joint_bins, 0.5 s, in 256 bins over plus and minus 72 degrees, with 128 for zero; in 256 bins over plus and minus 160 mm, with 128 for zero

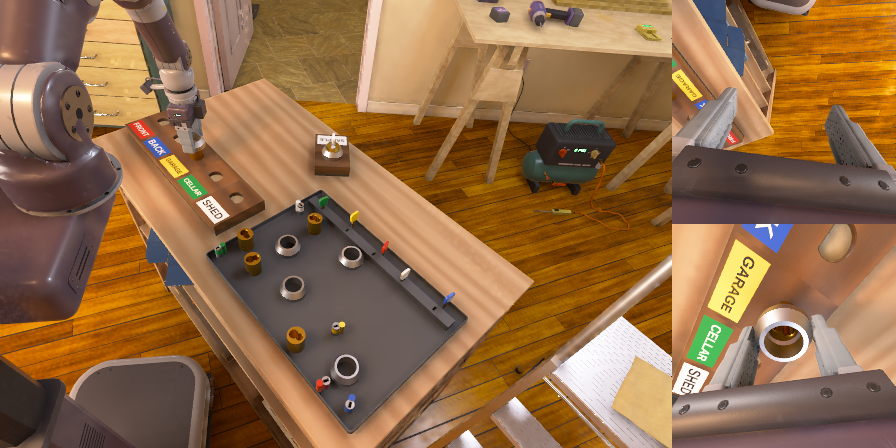R joints 7 54 36 61 0 29 94, 508 -243 889, 0 0 -100, 98 -18 0, 57. L joints -24 13 19 119 0 29 25, 346 59 1100, 0 0 -100, 0 100 0, 94. Torso joints 852. Base. Camera -358 -466 1555, 64 -13 -76, -11 -99 7

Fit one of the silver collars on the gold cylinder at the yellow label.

128 132 127 125 128 128 128 123 128 128 128 128 128 128 128 255 128 128 128 128
